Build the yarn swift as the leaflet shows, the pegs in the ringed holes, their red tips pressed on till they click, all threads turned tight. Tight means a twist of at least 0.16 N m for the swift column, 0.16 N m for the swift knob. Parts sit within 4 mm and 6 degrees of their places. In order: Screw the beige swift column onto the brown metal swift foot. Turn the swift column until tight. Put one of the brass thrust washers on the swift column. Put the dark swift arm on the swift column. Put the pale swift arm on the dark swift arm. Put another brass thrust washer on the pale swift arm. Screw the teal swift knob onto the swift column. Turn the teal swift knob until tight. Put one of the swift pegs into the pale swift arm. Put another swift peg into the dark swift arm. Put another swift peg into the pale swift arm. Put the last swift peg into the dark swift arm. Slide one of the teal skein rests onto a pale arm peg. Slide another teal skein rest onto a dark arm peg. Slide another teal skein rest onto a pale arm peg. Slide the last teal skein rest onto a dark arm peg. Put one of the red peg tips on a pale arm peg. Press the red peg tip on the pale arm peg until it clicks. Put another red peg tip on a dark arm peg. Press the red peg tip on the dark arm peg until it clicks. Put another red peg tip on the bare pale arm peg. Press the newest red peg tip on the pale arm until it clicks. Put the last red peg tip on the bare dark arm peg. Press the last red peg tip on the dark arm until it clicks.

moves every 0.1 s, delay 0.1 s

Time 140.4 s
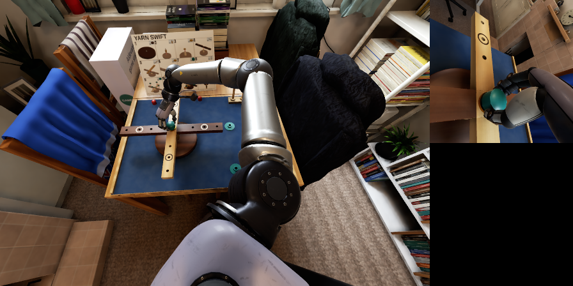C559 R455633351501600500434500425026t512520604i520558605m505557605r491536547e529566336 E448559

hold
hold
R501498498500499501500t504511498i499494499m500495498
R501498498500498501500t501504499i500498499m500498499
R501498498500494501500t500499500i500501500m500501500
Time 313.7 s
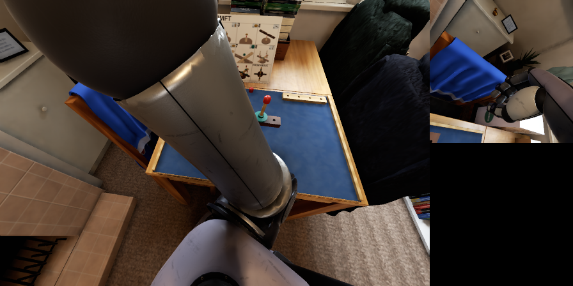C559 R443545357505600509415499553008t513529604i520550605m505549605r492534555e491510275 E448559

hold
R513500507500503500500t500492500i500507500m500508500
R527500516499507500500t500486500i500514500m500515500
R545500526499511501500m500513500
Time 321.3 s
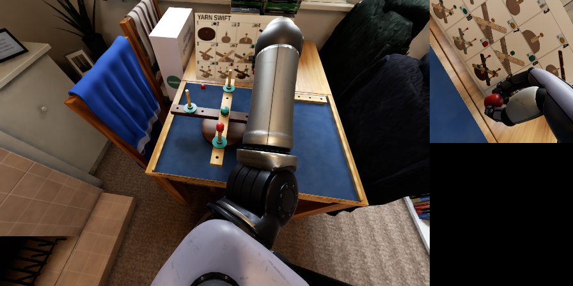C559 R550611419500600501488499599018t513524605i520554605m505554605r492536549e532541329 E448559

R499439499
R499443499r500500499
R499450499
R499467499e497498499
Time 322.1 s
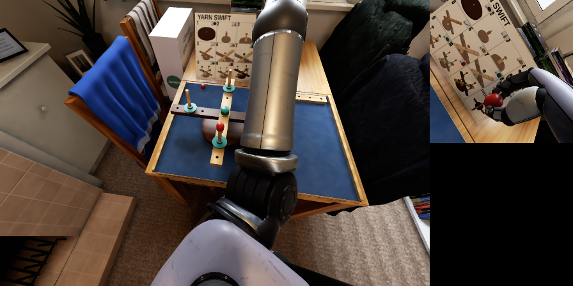C559 R550584419500600500488500599018t513524605i520554605m505554605r492536547e529535326 E448559

hold
R499499498
R498500498500501500500
R495500496500503500500
R492501494500504500500e495491495
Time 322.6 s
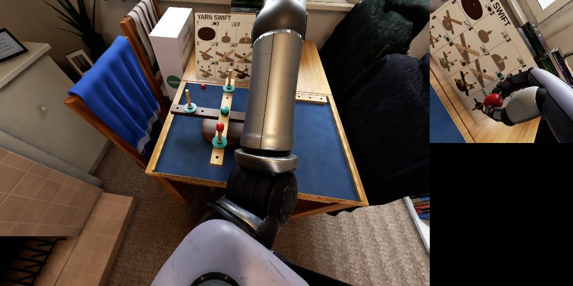C559 R549584418500600500490500600018t513524605i520554605m505554605r492536547e528534326 E448559

R489502492500506500500e493487492
R486503489500507500500e491484489
R482505486500510500500e488481487
R477506482500513500500e484479484
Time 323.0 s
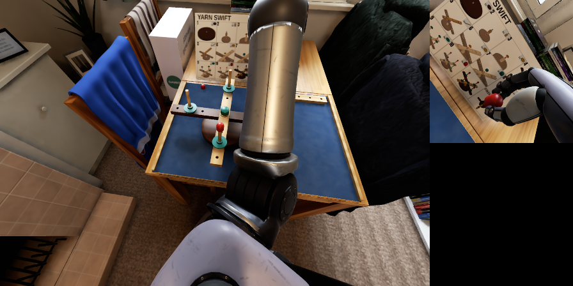C559 R545586415500600500498500600018t513524605i520554605m505554605r492536547e525528322 E448559

R475505479500516500500e481479482
R474504478500518500500e479481482
R475502478500519500500e477484483
R476501479500520500500e476488484
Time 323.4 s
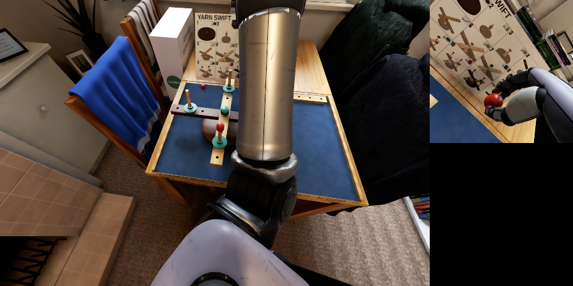C559 R536588408500600500520500598018t513524605i520554605m505554605r492536547e517521315 E448559

R478500479500520500500e476491485
R480499480500521500500e478493486
R481498480499522500500e481494487
R482496481499523500500e485494489
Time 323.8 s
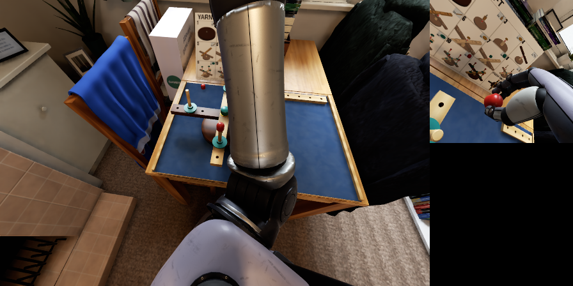C559 R528588401500600500544500590018t513524605i520554605m505554605r492536547e509518310 E448559

R484494482500523500500e490494490
R485492483500523500500e497494491
R486489484500524500500e504495493
R488486485500525500500e512495497
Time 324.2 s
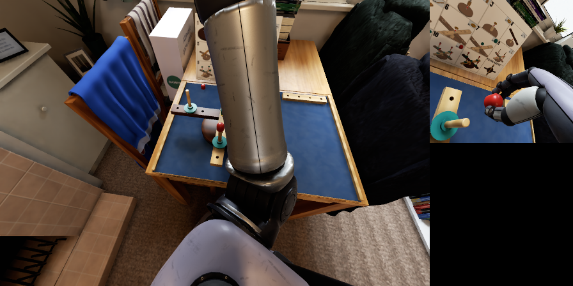C559 R523586395500600499568500573018t513524605i520554605m505554605r492536547e507515306 E448559

R489483487501525500500e519496500
R490480490501523500500e522498504
R491479492501520500500e522501506
R493480494500516500500e518503508
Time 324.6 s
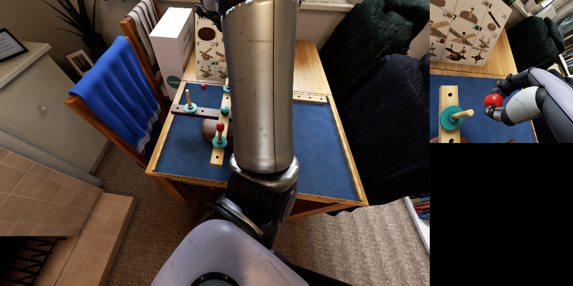C559 R519579391500600500586500550018t513524605i520554605m505554605r492536547e514514307 E448559

R494482496500512500500t499508498m500494498e515504508
R495485497500509500500e511504507
R496488498500507500500e507504505
hold
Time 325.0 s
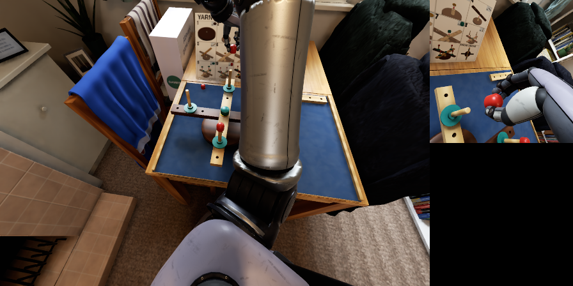C559 R517573390500600500592500538018t512524605i520554605m506554606r492536547e518516309 E448559

R499496499
hold
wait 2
R499509499
R499520499
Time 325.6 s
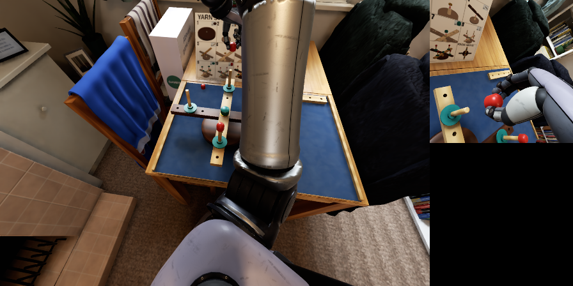C559 R517573390500600500593500537018t512524605i520554605m506554606r492536547e518516309 E448559

R499531499
R500535499500501501500
R500534498t501508498m499494497e500507509
R500529498e501506508
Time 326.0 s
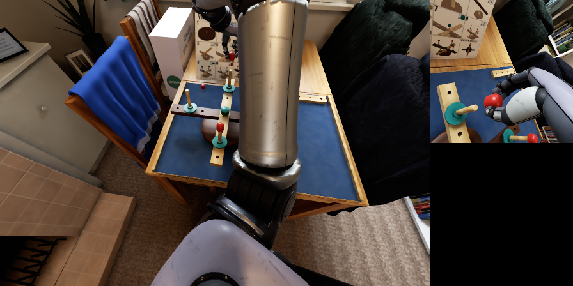C559 R517585390500600500593500537018t512524605i520554605m505554605r492536547e517518312 E448559

R499518498
hold
hold
R500499499
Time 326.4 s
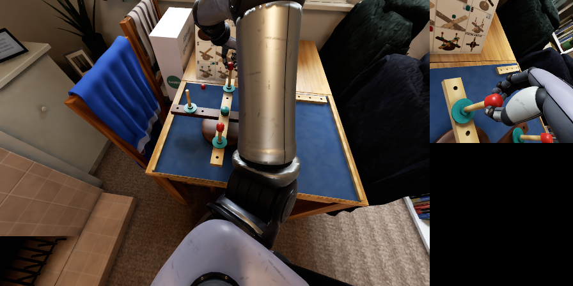C559 R517590390500600500593500537018t513523605i520554605m505553605r492536547e517519313 E448559

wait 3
R500500499
R501502499
R501505499
R501506499
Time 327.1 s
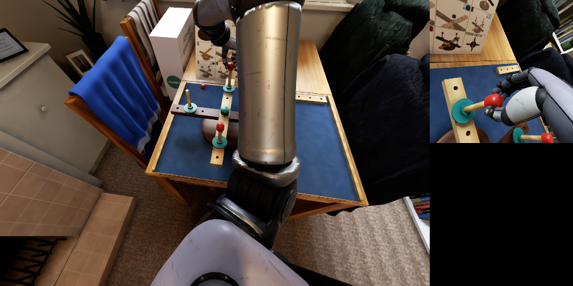C559 R517591390500600500593500537018t513523605i520554605m505553605r492536547e517519313 E448559

R500507499
R500507499
R500505499
hold
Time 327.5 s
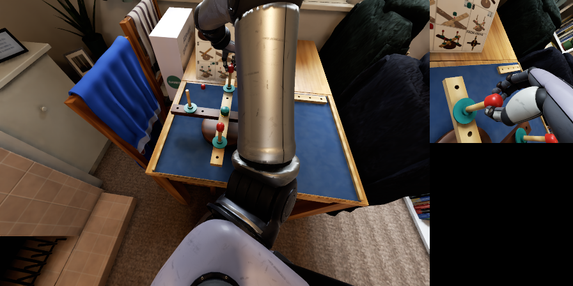C559 R517594390500600500593500537018t513523605i520554605m505553605r492536547e517520314 E448559

hold
R499499499
hold
Rt499507499i500498500m500496499
Rt500502500i500499500m500499500
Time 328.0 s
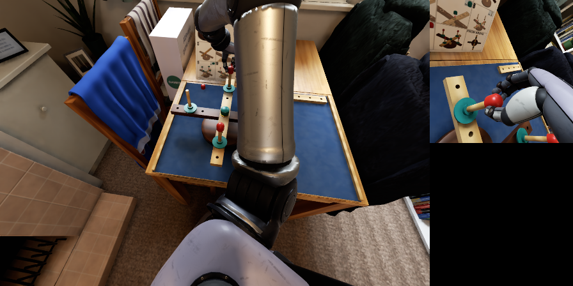C559 R517594390500600500593500537018t513523605i520554605m505553605r492536547e517520314 E448559

R500498499t500499500i500501500m500501500
R500497499t500498500i500502500m500502500
R500495499t500497500i500504500m500503500
R499489499t500496500i500505500m500504500
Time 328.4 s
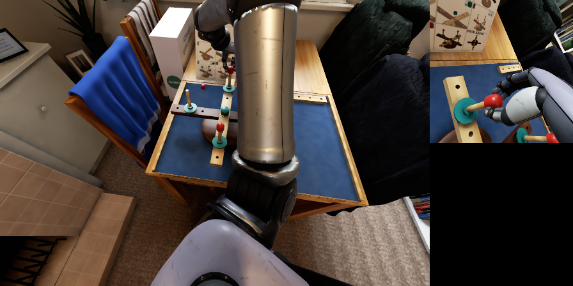C559 R517594390500600500593500537022t513521605i520556605m505555605r492536547e517520314 E448559

R498483499m500504500r500499504
R498485499m500504500r500498505
Rr500498506
Rr500499505
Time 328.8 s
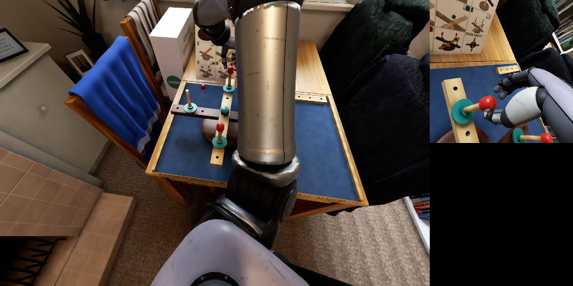C559 R517589390500600500593500537029t513518605i520560605m505560605r492534551e517519313 E448559

hold
hold
R500499498t500507499i500492500m500491500
Ri500489500m500489500
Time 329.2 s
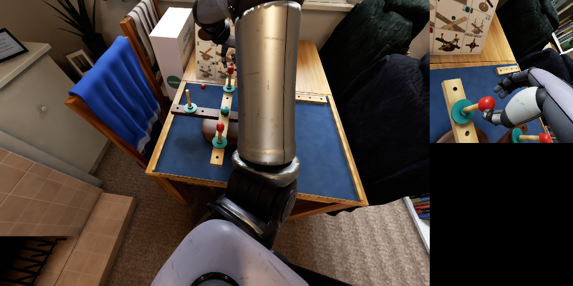C559 R517589390500600500593500537028t513519605i520559605m505559605r492534555e517519313 E448559

Ri500492500m501492500
R500500499t500504500i500495500m500495500
R500501499m500498500
R500502499t500503500
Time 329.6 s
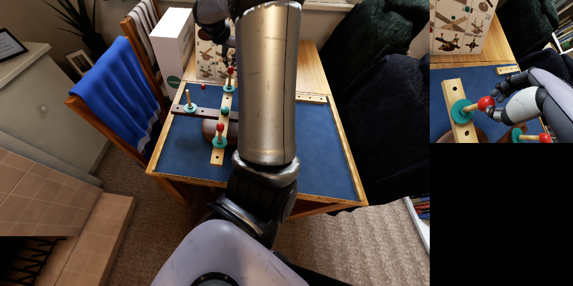C559 R517589390500600500593500537012t513525604i520550605m505550606r492534555e517519313 E448559

R500504500t500504500
R500506501t500506498i499496499m500496498
R500508503t501513496i498493498m500493497r500500498
R500509504t502517494i498491497m500491496
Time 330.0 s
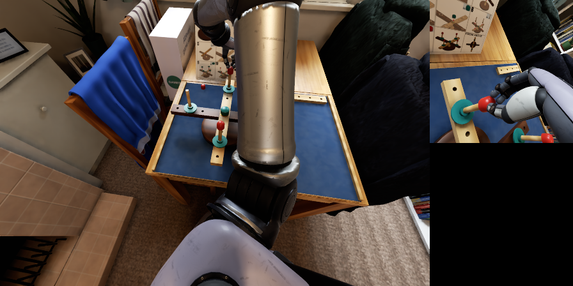C559 R517591391500600500593500537003t513532603i519547605m505547604r492534555e516520314 E448559

R500511503t501509497i499496498m500496498r500500497
R500512501t500501500i500499499m500501500
R500514500m500502501r500500498e502506506
R500516499t499496501m500502501r500500498
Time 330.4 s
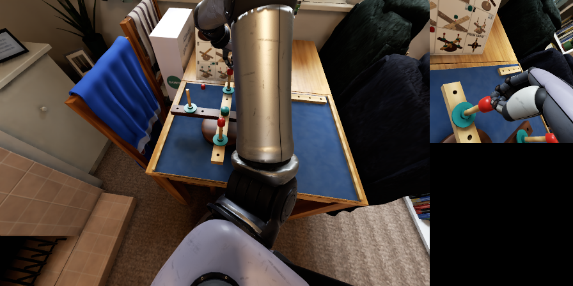C559 R517594393500600501593500537000t514538601i519546604m505544603r492534552e516521316 E448559

R500516499t499496502i500499500r500500498
R500513499r500500498
R500504498t499500501i500498500m500500501r500501498
R500496496t499501500i499497499m500499500
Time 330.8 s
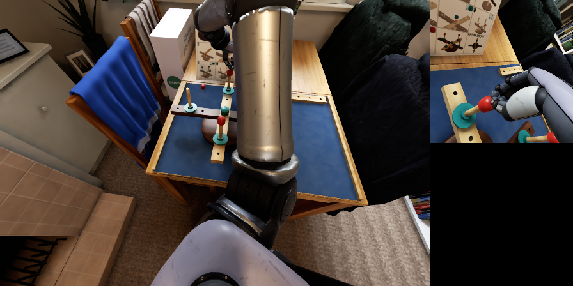C559 R517594393500600501593500537000t514538601i520546604m505545603r492534549e516522317 E448559

R499489494t499500500r500501498
R499483492t499497501i500499500m500501501
R499482493t499496501i500500501m500502501r500501499
R499484496t499492503i501504501m500505502r500500506
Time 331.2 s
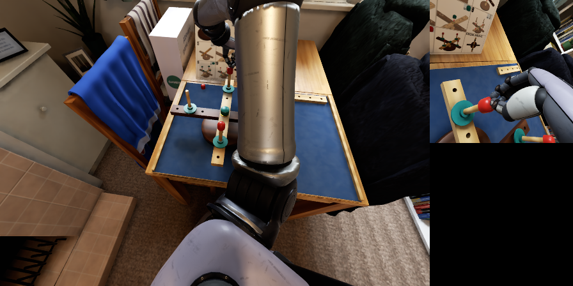C559 R517589390500600500593500537000t513536602i519546605m505545604r492535548e517519313 E448559

hold
hold
R500498499r500499504
Rr500499502
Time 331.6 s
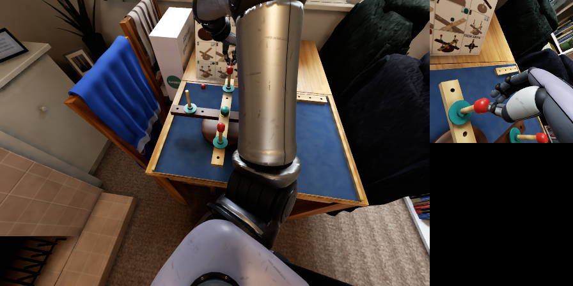C559 R517587390500600500593500537007t513530604i520550605m505549605r492535554e517518312 E448559

hold
hold
R489500510504495502500t500494500i500506500m500506500
R478504522509490504500t500486500i500514500m500514500
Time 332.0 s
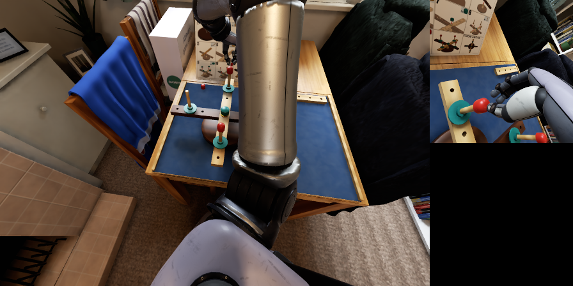C559 R516587391499600501592501538009t513528604i520551605m505550605r492534555e517518312 E448559

R467514534513485506500
R463525540515482508500m500509500
R463538540515481509500e490523521
R465549538514482509500e489529524
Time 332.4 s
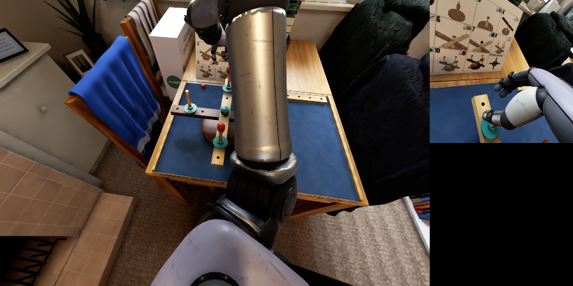C559 R503595405489598516583500556035t513516604i520563605m505563605r492534555e513524318 E448559

R468557535512484510500t500499500
R470560533511485510500
R473561530510486510500
R475560527510487509500
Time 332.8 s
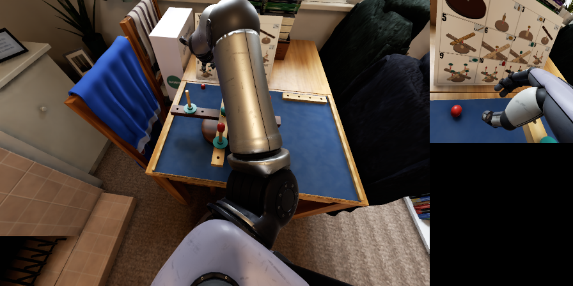C559 R490619419472592526569501572036t513515604i520564605m505563605r492534555e507538327 E448559

R480553522508489507500
R486544516506492506500
R493527508
R498512503
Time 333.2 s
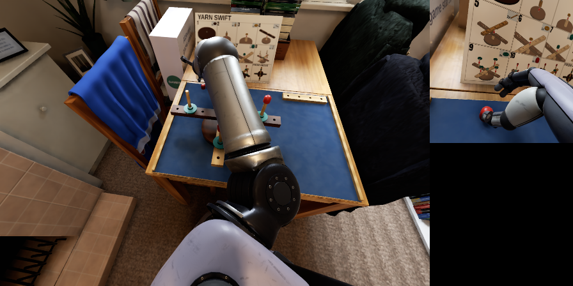C559 R486633425464589529562500578036t513515604i520564605m505563605r492534555e502554332 E448559

hold
hold
hold
hold
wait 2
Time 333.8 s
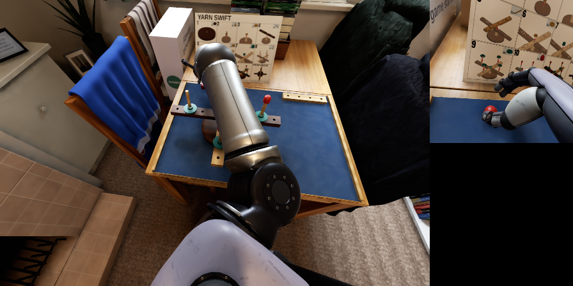C559 R485634425463588529562500578036t513515604i520564605m505563605r492534555e502555332 E448559

hold
R501499498
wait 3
R500509499
R500519499
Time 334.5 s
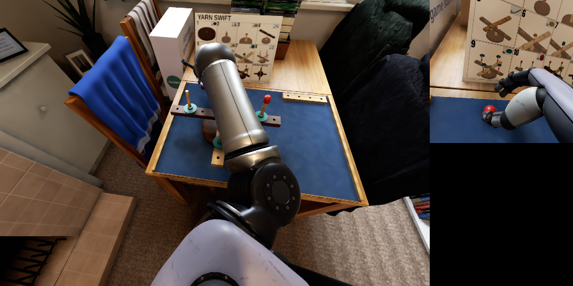C559 R486634425463588529562500578036t513515604i520564605m505563605r492534555e502555332 E448559

R500524498
R500520498
R500512499
hold
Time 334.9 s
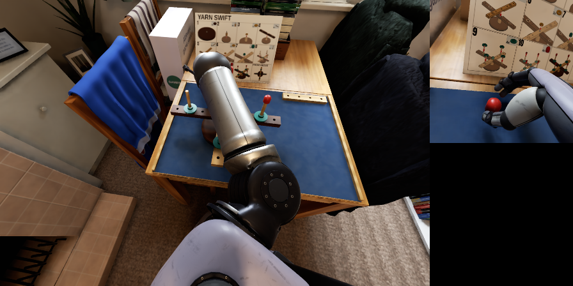C559 R486642425463588529562500578036t513515604i520564605m505563605r492534555e500561333 E448559

R500500499
hold
hold
Rt500505500i500495500m500495500
hold
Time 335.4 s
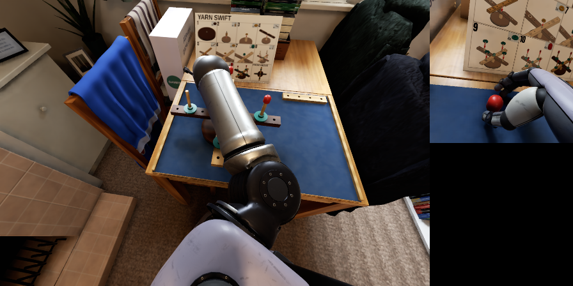C559 R486643425463588529562500578035t513516604i520563605m505563605r492534555e500561333 E448559

Rt500505500m500495500
Rt500504500i500496500m500495500
Rt500504500i500496500m500495500
Rt500504500i500496500m500495500
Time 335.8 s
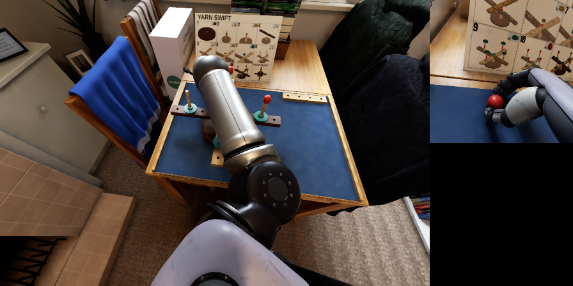C559 R486643425463588529562500578022t513522605i520556605m505556605r492534555e500561333 E448559

Rt500504500i500496500m500495500
Rt500499500i500496500m500501500
Ri500496500m500501499
Rt500502499i500499500m500498499
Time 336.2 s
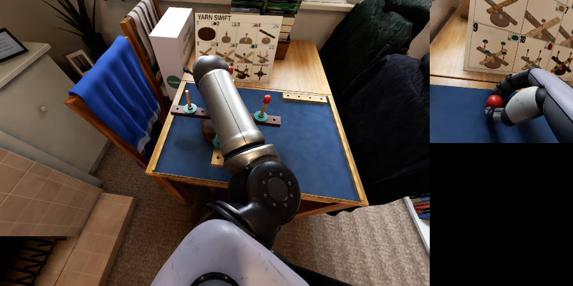C559 R486643425463588529562500578021t513521605i520553605m505556605r492534555e500561333 E448559

Rt500508499m500495499
Rt501510498i499499499r500500498
Rt500508498
Ri499497499r500500497
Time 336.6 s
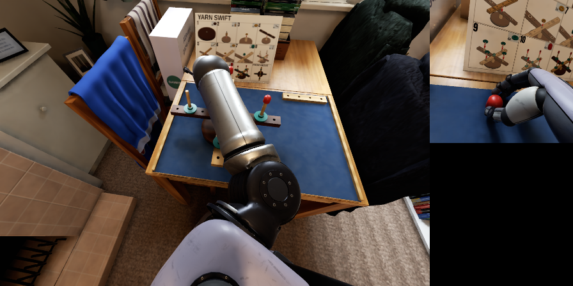C559 R486643425463588529562500578019t513523605i520554605m505555606r492534554e500561333 E448559

hold
Rm500495498r500500498
Rt500507499r500500498
Rr500500498
R500492499
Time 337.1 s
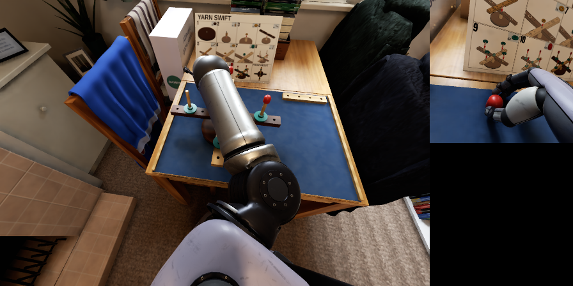C559 R486643425463588529562500578019t513523604i520553605m505554605r492534551e500561333 E448559

R500480499t500508498r500501498e508485500
R500464499e514473499
R500452499
R500444499t500508498r500501499
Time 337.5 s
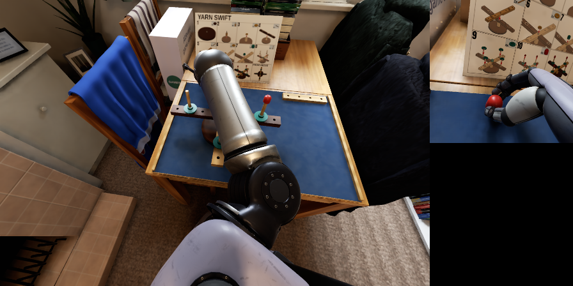C559 R486635425463588529562500578018t513523605i520553605m505554605r492535549e503553332 E448559

R499441498
R500440498m500495498
R500440498t500509498
R500439499i500497499r500500499
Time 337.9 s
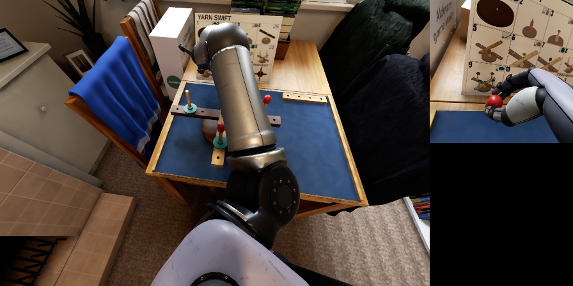C559 R486614425463588530562500578018t513523605i520553605m505554605r492536548e510541329 E448559

R500439499e520479491
R500441499e518483492
R500445499m499494498r500501499e515487493
R500458499
